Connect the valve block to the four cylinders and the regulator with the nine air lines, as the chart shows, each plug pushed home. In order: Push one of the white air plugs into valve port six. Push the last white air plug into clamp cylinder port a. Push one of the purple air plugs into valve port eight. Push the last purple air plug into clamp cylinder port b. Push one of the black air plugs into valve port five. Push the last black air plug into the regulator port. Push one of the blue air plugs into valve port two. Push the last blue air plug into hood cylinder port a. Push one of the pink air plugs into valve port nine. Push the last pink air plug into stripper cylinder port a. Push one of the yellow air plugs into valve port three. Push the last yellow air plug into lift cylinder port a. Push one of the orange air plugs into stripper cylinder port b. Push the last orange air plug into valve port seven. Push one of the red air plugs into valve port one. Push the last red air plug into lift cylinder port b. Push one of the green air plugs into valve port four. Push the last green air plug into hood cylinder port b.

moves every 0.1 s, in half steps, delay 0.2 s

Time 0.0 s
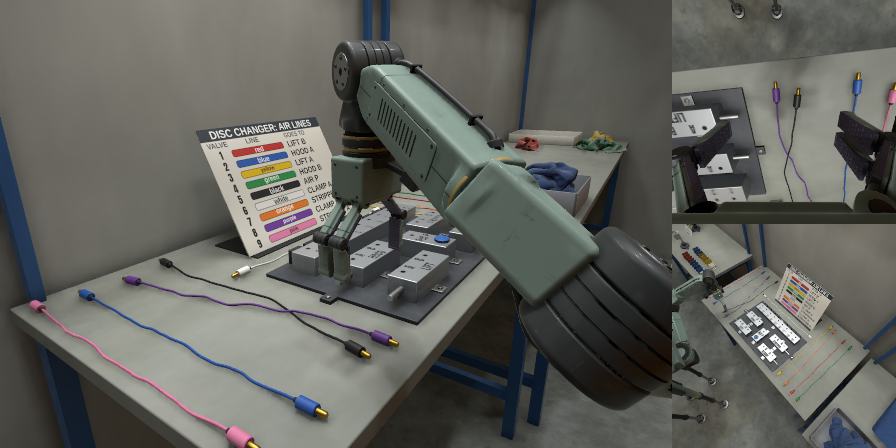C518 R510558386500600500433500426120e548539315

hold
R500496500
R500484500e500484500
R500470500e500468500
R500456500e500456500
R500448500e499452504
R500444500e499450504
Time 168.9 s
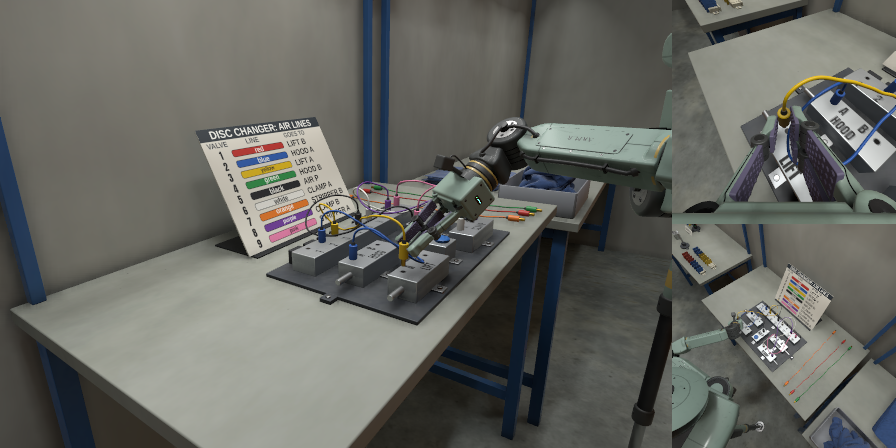C518 R532567422428564473465501594014e628529364

R501504516
R499500533
R499500543
R498500538
R500498508
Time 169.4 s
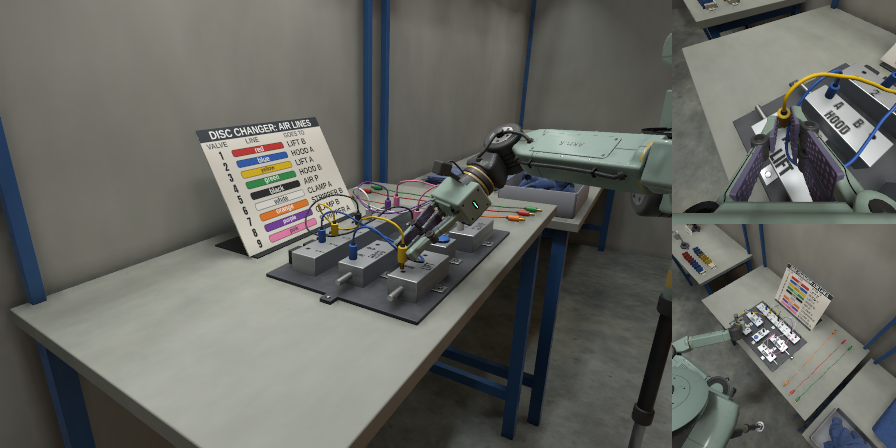C518 R532568428428564473465501594014e622528367

R501496478
R502496462
R500498469
R500498482
hold
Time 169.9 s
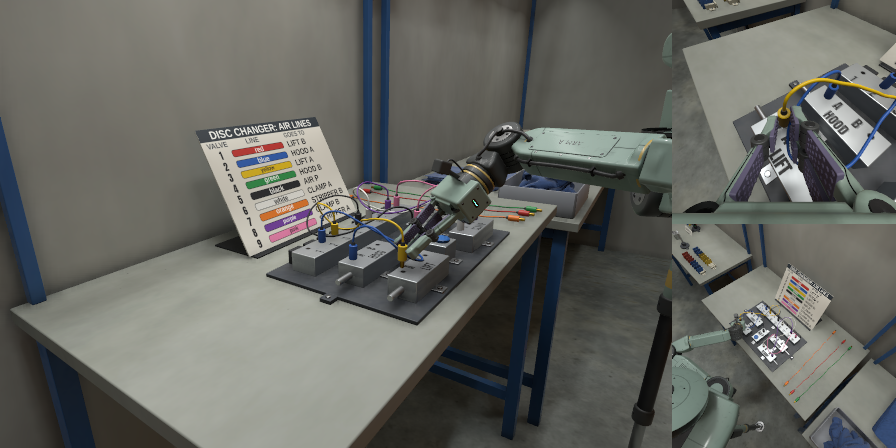C518 R532568424428564473465501594014e625529365

R500500500
hold
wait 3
R502504500
R502508500
R500510500
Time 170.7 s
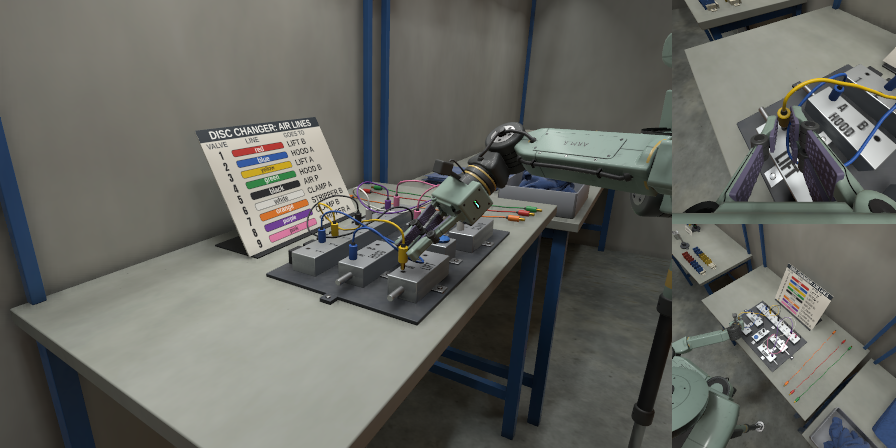C518 R532568424428564473465501594014e626529365

R500512500e497498503
R500516500
R500516500
R500518500503500495500
R498516500506500483500
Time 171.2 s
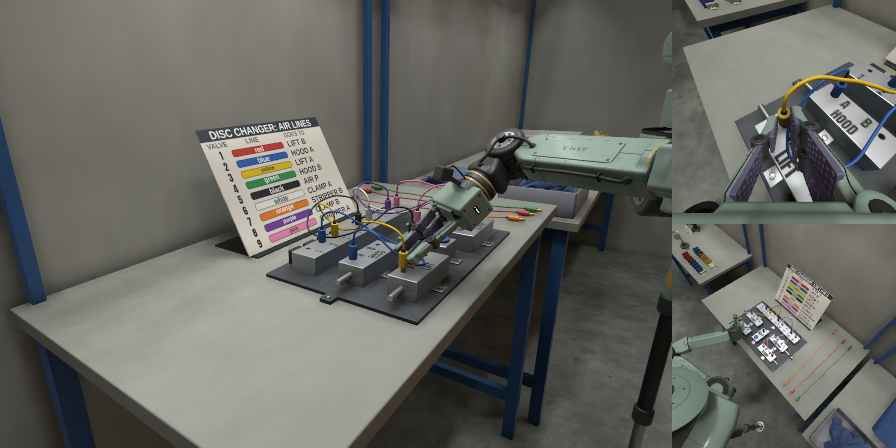C518 R532571424428563472465500594014e626530365

R498514500511500468500
R498514500515498460500
R496516499517498459500
R496514499517500459500
R496514499516502463500
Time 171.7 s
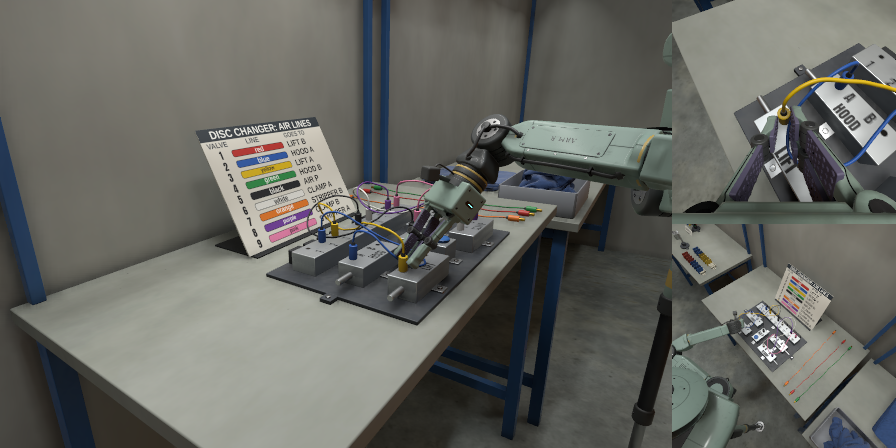C518 R532572423445580478464501593014e622528367

R496518499510500473500
R498522500
R498524500
hold
hold
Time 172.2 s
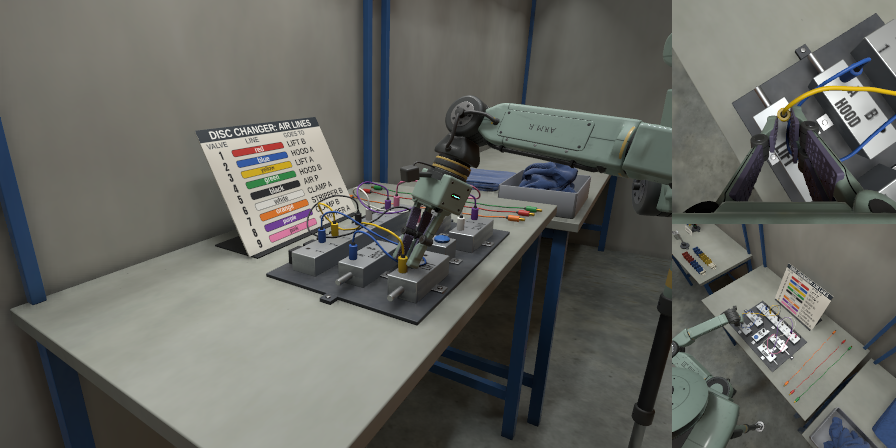C518 R531572423459590483464501593015e618528369

hold
R498512500
R500504500
R500502500
R500500500502500498510
R500500500502500498509
